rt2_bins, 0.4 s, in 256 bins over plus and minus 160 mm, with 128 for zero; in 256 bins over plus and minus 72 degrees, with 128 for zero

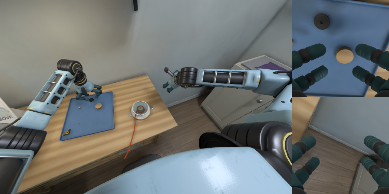R 482 -337 111, 62 -16 -76, 34 -82 45, 66, tips 19 -41 126, 19 41 125, -19 41 125, -19 -41 126. L 575 146 68, 0 -1 -100, -3 -100 1, 35, tips 19 26 111, 19 -25 110, -19 -26 111, -19 25 111. Base. Camera 123 -28 553, 56 -22 -80, -36 -93 0

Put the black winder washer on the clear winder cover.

0 128 128 128 128 128 128 104 128 128 128 128 128 128 128 128 128 128 128 128 136 142 107 128 128 128 173 128 128 128 128 128 128 128 128 128 128 128 128 128 128 128
